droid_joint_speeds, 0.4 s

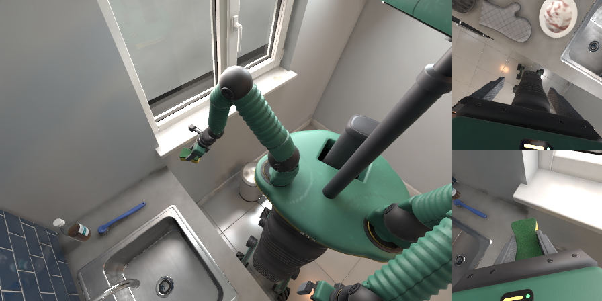R joints 77 31 -12 137 -42 -25 25, 123 -619 1115, 21 -49 -85, -92 -39 0, 48. L joints -14 5 4 126 0 49 18, 367 100 1251, 0 0 -100, 0 -100 0, 110. Torso joints 882. Base. Camera 518 -128 2010, -47 -33 -82, -57 82 0

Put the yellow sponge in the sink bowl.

[-0.80, 0.24, -0.06, 0.06, 0.88, -0.17, -0.28, 0.58, 0.00, 0.00, 0.00, 0.00, 0.00, 0.00, 0.00, 0.00, 0.000, 0.000, 0.000, -0.002]
